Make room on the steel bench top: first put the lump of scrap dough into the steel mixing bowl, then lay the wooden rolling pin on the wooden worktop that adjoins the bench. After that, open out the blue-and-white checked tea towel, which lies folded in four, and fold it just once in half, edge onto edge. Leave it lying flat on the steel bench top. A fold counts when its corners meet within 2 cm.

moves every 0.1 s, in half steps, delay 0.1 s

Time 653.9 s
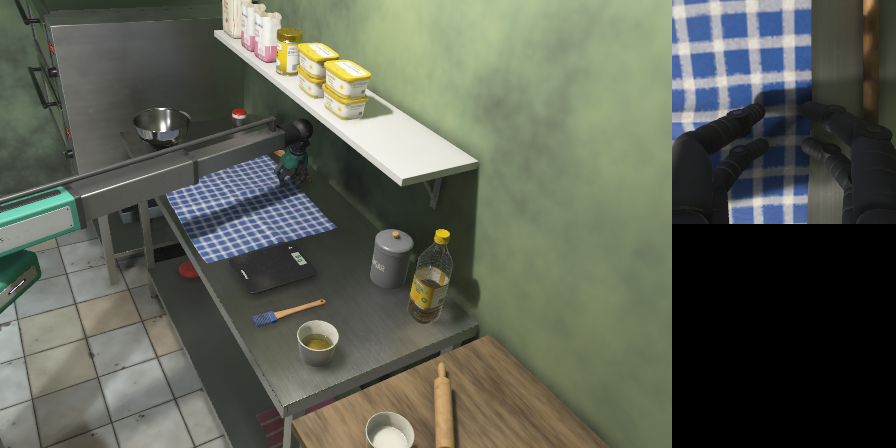C534 R482756690485596525586500551030t518477646i518523647m482524646r482477646e474698657

Rt500505500i500494499r500504500
Rt500505500i500494499m500496500r500505500
Rt500505500i500495500m500496501
Rt500505500i500495500
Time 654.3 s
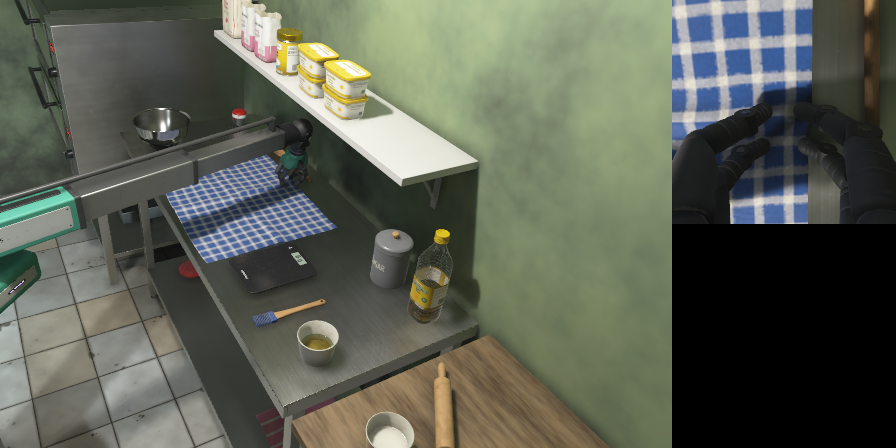C534 R482756690485596525586500551016t518484646i518515646m482520646r482479646e474698657

Rt500505500i500496500m500496500
Rt500505500i500495500m500496501r500504501
Rt500505500i500495500
Rt500505500i500495500m500497501r500504501
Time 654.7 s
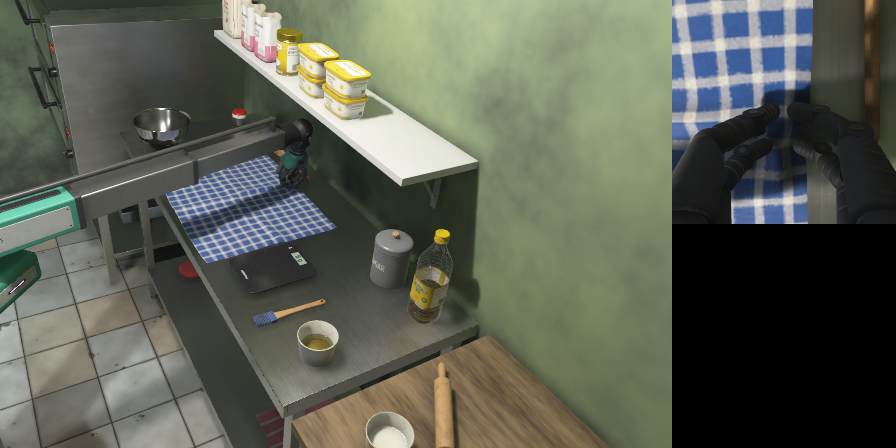C534 R481756689485596525586501551004t518490646i518510647m482515646r482481646e474698657

Rt500505500i500495500m500496500r500505500
Rt500505500i500495500m500496500
Rt500506499i500493499m500496500r500505500
Rt500506499m500496501
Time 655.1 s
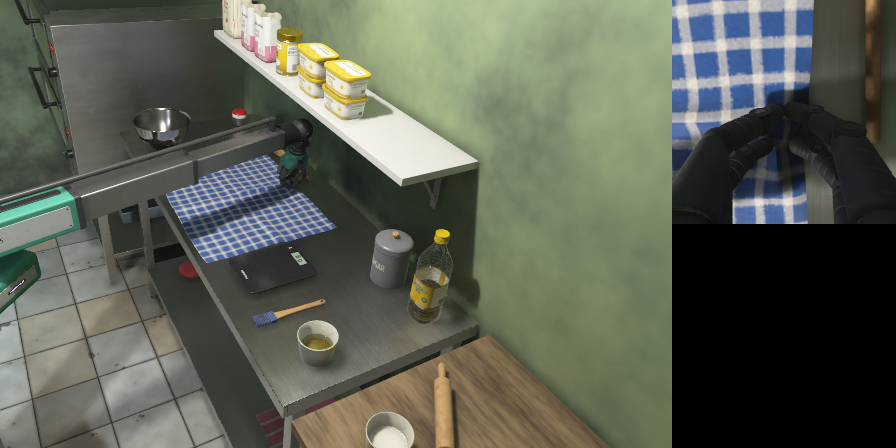C534 R481756689485596524586501551000t518494647i518507648m482512646r482482646e474698657

Rr500505500
Ri500493498m500496500
Rm500496500r500499500
hold
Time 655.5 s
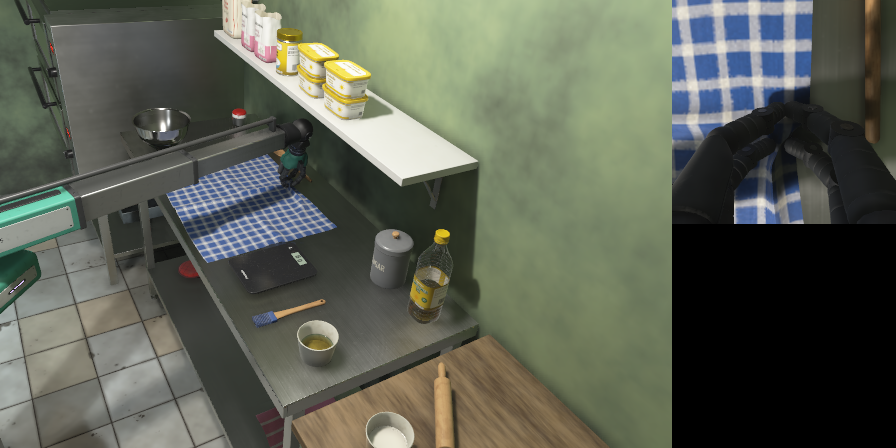C534 R481756689485596524586501551000t518495648i518507649m482507646r482484646e474698657

Rm500497501
Rm500498501r500498501
Rm500497501r500498501
Ri500492497m500501501r500499501
Rt500509496i500487494m500496498r500505499
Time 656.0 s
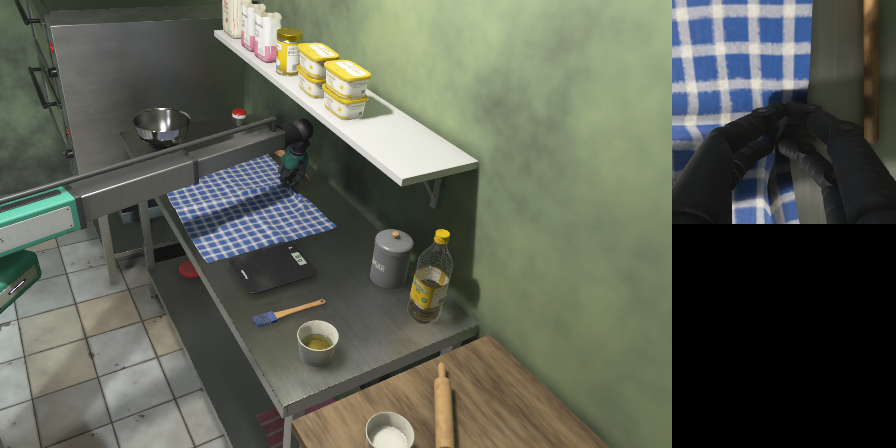C534 R482756690485596525586500551000t518495648i518507649m482501645r482482646e474698657

Rt500514493i500480490m500490495r500512496
Rt500518490i500474486m500484491r500518493
Ri500474486
Rr500517494
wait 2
Rr500517494
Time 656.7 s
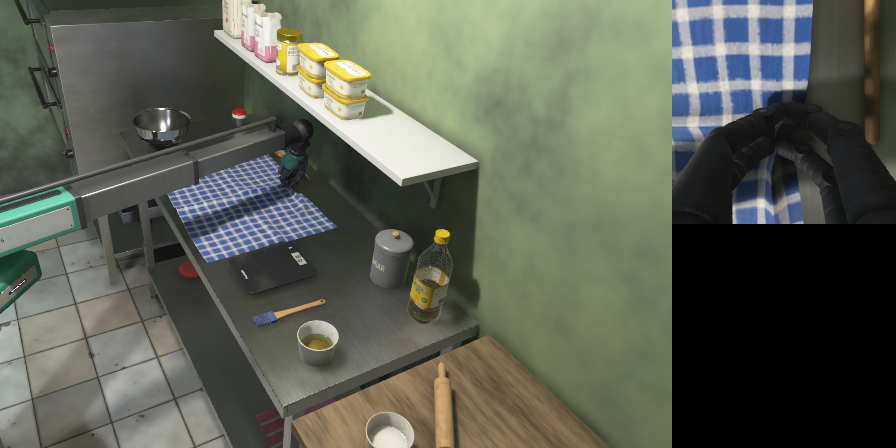C534 R482757690484596525586501551000t518497648i518507649m482499644r482484645e474698657

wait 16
R501500502
R501498502
hold
hold
hold
hold
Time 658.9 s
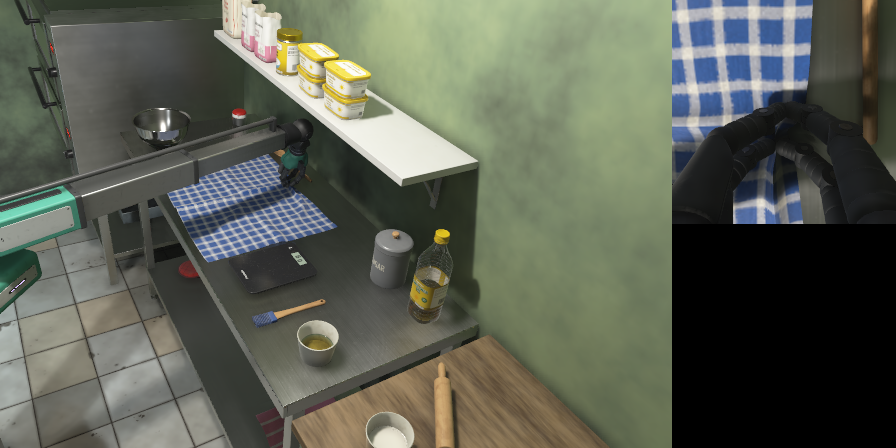C534 R482756690485596525586500551000t518497648i518507649m482499644r482484645e474698657

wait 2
R500498500
R500490500e500490500
R500478500e500478500
R500472500e500472500
R500478500e500478500
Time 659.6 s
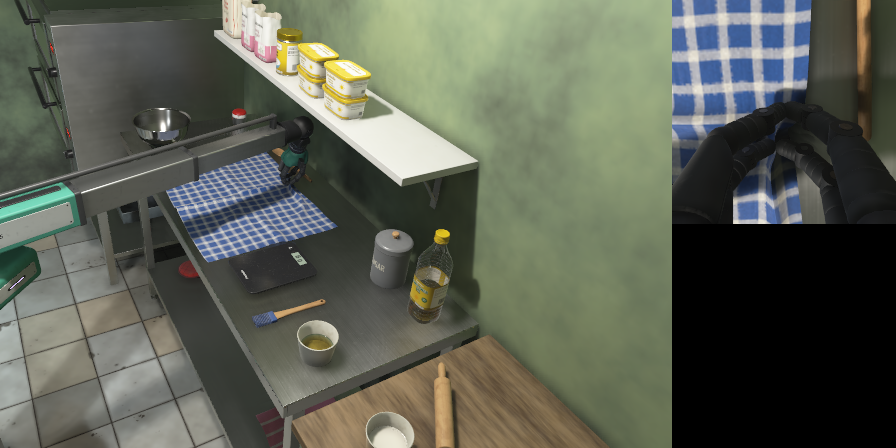C534 R482753690485596525586500551000t518497648i518507649m482499644r482484645e474695657

hold
hold
hold
hold
